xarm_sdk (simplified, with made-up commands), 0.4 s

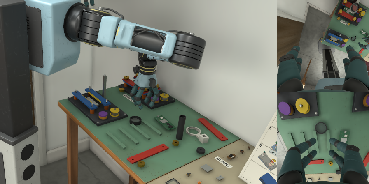R 340 -282 109, -1 0 -100, 89 -45 -1, 32, tips 18 -24 131, 19 24 131, -19 24 131, -19 -25 131. L 397 106 438, 0 0 -100, 0 -100 0, 112, tips 19 66 131, 19 -66 131, -19 -66 131, -19 66 131. Base. Camera -737 -825 759, 79 42 -45, 50 -86 8
right.set_servo_cartesian([339.8, -281.6, 108.6, -179.6, -0.1, 62.9])
right.set_gripper_position(246)
right.move_thumb(18.2, -24.2, 131.4)
right.move_index(18.6, 24.3, 131.4)
right.move_middle(-18.6, 24.2, 131.0)
right.move_ring(-18.6, -24.7, 130.9)
left.set_servo_cartesian([397.0, 106.5, 438.4, 180.0, 0.1, 0.1])
left.set_gripper_position(850)
left.move_thumb(18.6, 66.1, 131.0)
left.move_index(18.6, -66.1, 131.1)
left.move_middle(-18.6, -66.1, 131.1)
left.move_ring(-18.6, 66.1, 131.0)
base.move(0.0, 0.0, 0.0)

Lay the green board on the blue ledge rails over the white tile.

right.set_servo_cartesian([406.9, -352.2, 57.1, -179.9, -0.2, 61.7])
right.move_thumb(18.2, -23.7, 131.6)
right.move_index(18.6, 24.5, 131.3)
right.move_middle(-18.6, 24.4, 130.9)
right.move_ring(-18.6, -23.9, 130.9)
left.set_servo_cartesian([397.5, 106.4, 438.3, 180.0, 0.1, 0.1])
